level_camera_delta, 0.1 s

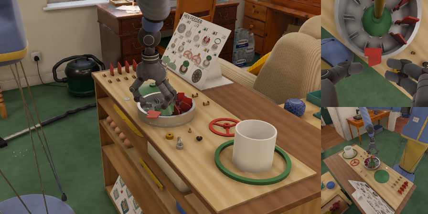R -34 606 1198, 2 100 5, 90 0 -43, 48, tips 0 -36 159, 15 35 160, -15 34 160. Base. Camera 706, 0 46 89, 100 1 0

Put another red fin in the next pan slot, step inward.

R498492493502524504499t500499500i500500500m500500500 B500500500
